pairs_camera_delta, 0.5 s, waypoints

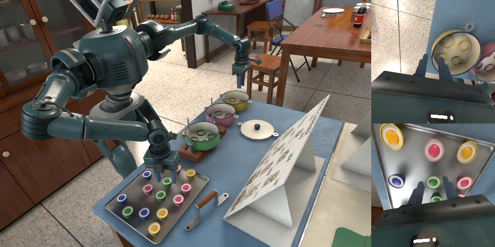R -68 197 831, 11 81 57, 97 4 -24, 47. L 294 -207 1250, 10 82 56, -60 50 -62, 27. Base. Camera 667, -11 -81 -57

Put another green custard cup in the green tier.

R: position x=+1 y=+5 z=+4 rotation rx=+0.0 ry=+0.0 rz=-0.1 grip=-16 | L: position x=+0 y=+0 z=+0 | base forward=+0 left=+0 turn_left=+0.0
